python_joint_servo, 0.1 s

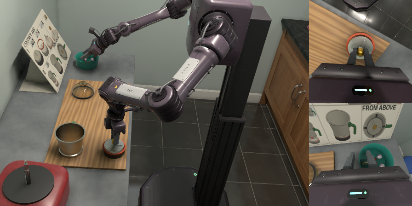R joints 17 50 -40 75 -8 -29 -120, 614 -420 103, 71 -17 -69, -10 -98 14, 34. L joints 49 46 -80 94 -69 -29 151, 404 203 77, 0 0 -100, -36 93 0, 21. Torso joints 884. Base. Camera 364 1357 1148, -7 -80 -60, -99 2 10
right.servo_j([0.305, 0.866, -0.691, 1.312, -0.141, -0.507, -2.095])
right.gripper.move(0.034)
left.servo_j([0.849, 0.803, -1.398, 1.641, -1.207, -0.504, 2.637])
left.gripper.move(0.021)
torso.move(0.884)
base.move(0.000, 0.000, 0.000)

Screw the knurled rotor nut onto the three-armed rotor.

right.servo_j([0.307, 0.864, -0.692, 1.307, -0.142, -0.507, -2.096])
left.servo_j([0.911, 0.800, -1.492, 1.635, -1.166, -0.467, 2.160])
left.gripper.move(0.000)
